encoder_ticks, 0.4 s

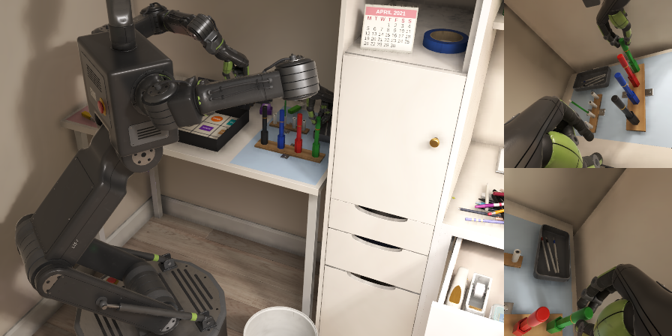R joints 108 35 -119 100 -115 52 -107, 559 -132 141, -1 0 -100, 99 10 -1, 12, tips 14 32 124, 24 59 125, 6 60 125, -10 43 56, -22 42 51. L joints 82 47 -75 134 59 -85 65, 403 100 193, 0 0 -100, -94 34 0, 8, tips 15 -30 125, 16 -63 126, 6 -43 74, -10 -40 66, -22 -39 59. Torso joints 352. Base. Camera -402 -1419 1006, 41 73 -55, 87 -49 0
3280,2445,693,3191,738,2642,826,12,14,32,124,24,59,125,6,60,125,-10,43,56,-22,42,51,2983,2579,1199,3570,2717,1080,2792,8,15,-30,125,16,-63,126,6,-43,74,-10,-40,66,-22,-39,59,352,0,0,2048

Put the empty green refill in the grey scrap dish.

3244,2266,731,3060,812,3028,1347,21,14,29,124,24,64,125,6,65,125,-10,41,60,-21,40,56,2983,2579,1199,3570,2717,1081,2791,8,15,-30,125,15,-63,126,6,-43,74,-10,-40,65,-21,-39,60,352,0,0,2048
